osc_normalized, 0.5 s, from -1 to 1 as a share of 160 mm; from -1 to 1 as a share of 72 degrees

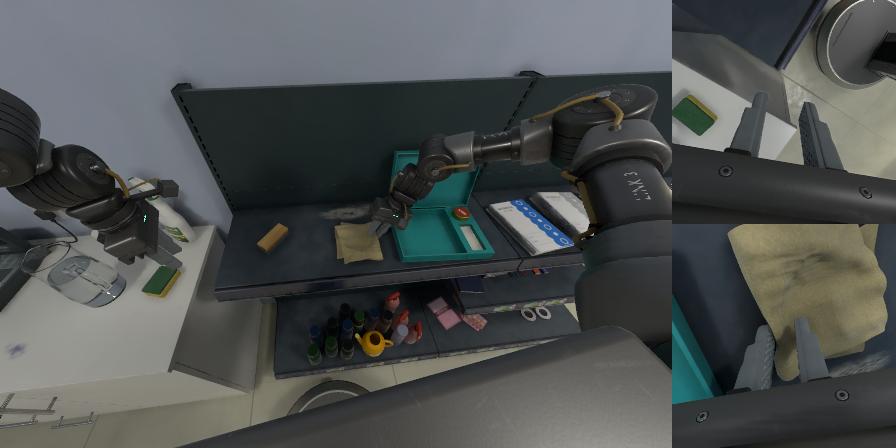R 531 -229 34, 4 37 -93, 10 92 37, 20. L 448 254 187, 3 -14 -99, -97 -24 0, 30. Base. Head -13 49. Camera 127 -17 577, 64 -14 -75, -22 -98 0

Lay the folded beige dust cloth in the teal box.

[0.006, 0.045, 0.201, -0.096, 0.013, 0.000, 0.34, 0.000, 0.000, 0.000, 0.000, 0.000, 0.000, 0.45, 0.000, 0.000, 0.000, 0.000, 0.000]
